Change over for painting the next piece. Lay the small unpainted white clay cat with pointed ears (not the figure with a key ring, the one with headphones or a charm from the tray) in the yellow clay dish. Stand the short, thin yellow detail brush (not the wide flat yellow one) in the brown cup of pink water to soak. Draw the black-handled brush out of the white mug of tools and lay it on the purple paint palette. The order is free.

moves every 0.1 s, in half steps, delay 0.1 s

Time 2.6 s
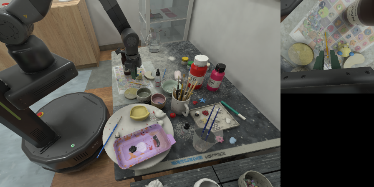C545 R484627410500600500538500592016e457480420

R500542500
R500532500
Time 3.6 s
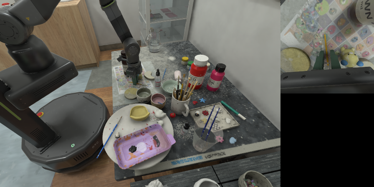C545 R484636410500600500538500592016e462488421

R498500501
R498498501500500500492
R498498501500500500492
R498498501500500500492
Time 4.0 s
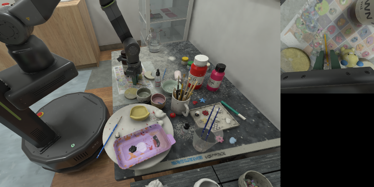C545 R484636410500600500538500592016e462488421

hold
hold
hold
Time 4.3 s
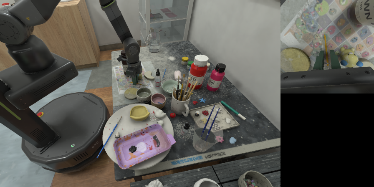C545 R484636410500600500538500592015e462488421

R499498498500500500493
R499498498500500500495
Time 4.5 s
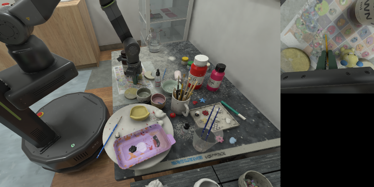C545 R484636410500600500538500592006e462488421

hold
hold
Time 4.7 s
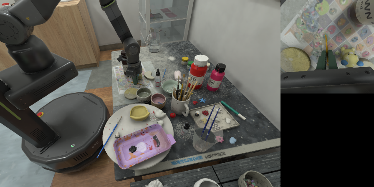C545 R484636410500600500538500592005e462488421

hold
hold
